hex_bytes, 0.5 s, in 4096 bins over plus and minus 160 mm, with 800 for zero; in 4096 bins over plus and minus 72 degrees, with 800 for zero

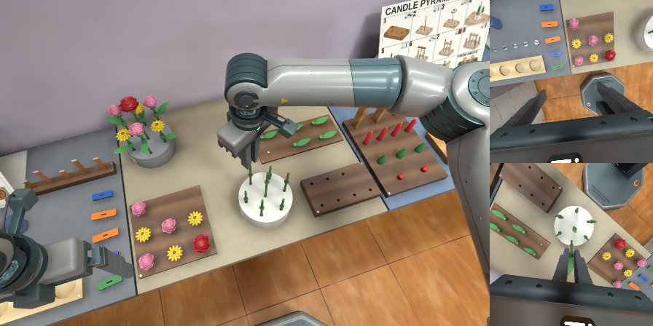R -4 601 340, 0 100 1, -68 1 -73, 13. L -295 548 61, 0 100 0, 96 0 29, 128. Base. Camera 793, -2 88 48, 100 2 0

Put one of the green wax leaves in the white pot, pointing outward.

81F7FF8978018007F2EEE800800800800800800000800800800
